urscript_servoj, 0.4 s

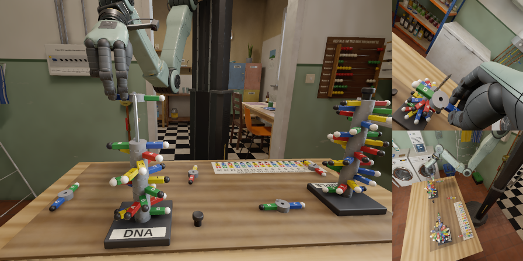R joints -27 22 112 16 -97 -18, 552 330 308, 3 4 -100, 60 80 5, 9, tips 20 42 148, 31 70 150, 8 70 149, -13 52 68. Torso joints 831. Base. Camera 742 772 342, -68 -69 -26, -72 70 1
servoj([-0.4795, 0.3801, 1.9564, 0.2808, -1.6873, -0.3213])
rq_move(235)
set_thumb([0.020, 0.042, 0.148])
set_index([0.031, 0.070, 0.150])
set_middle([0.008, 0.070, 0.149])
set_ring([-0.013, 0.052, 0.068])
set_torso([0.831])
set_base([0.000, 0.000, 0.0000])

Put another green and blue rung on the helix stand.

servoj([-0.4744, 0.6420, 1.6064, 0.5322, -1.7408, -0.6671])
rq_move(255)
set_thumb([0.021, 0.051, 0.146])
set_index([0.030, 0.066, 0.149])
set_middle([0.008, 0.066, 0.148])
set_ring([-0.013, 0.051, 0.068])
set_base([0.000, 0.000, 0.0005])
